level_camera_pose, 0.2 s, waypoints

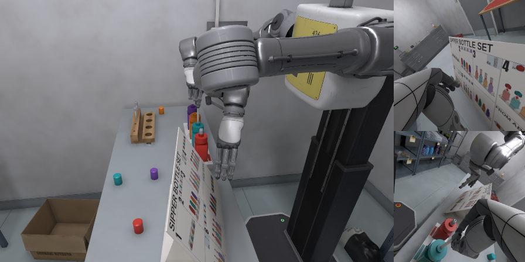R 6 441 971, 1 100 -2, 15 -2 -99, 3, tips 16 37 134, 17 64 136, 7 48 70, -11 45 63. L 85 487 627, 0 100 0, 20 0 98, 104, tips 9 10 133, 25 -112 135, 6 -113 135, -11 -113 131. Base. Camera 696, 0 51 86, 100 -1 0
R501610493501600498515498401003t500500500i500500500m500500500r500500500 L521622407500600500520500598104t500500500i500500500m500500500r500500500 B500500500

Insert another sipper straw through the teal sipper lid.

R501617493501600498515498401000t501507498i501493498r500499501
